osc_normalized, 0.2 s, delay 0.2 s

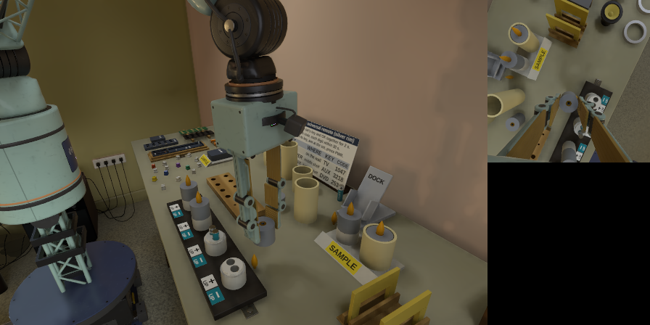R 528 -765 105, 2 -2 -100, -96 -28 -1, 45. Base. Camera 324 -1138 430, 38 82 -42, 89 -44 -6

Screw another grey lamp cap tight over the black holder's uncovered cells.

[-0.163, 0.161, 0.026, 0.008, -0.003, 0.049, 0.52, 0.000, 0.000, 0.000]
